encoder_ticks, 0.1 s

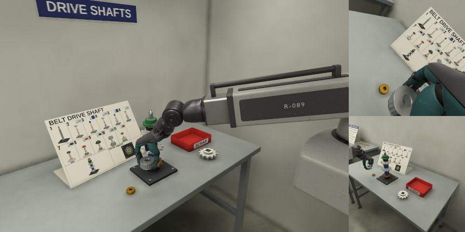R joints -41 79 49 -13 -44 20, 535 401 151, 0 -2 -100, 89 45 -1, 48, tips 15 16 122, 24 79 123, 6 79 123, -8 28 64, -17 31 56. Torso joints 693. Base. Camera -82 680 560, 79 -51 -33, -55 -84 -1
1584,2947,49,1904,1548,2274,48,15,16,122,24,79,123,6,79,123,-8,28,64,-17,31,56,693,0,0,2048

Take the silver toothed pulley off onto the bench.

1563,2873,58,1869,1616,2331,33,16,38,117,23,66,122,6,68,120,-8,28,63,-16,31,58,693,0,0,2048
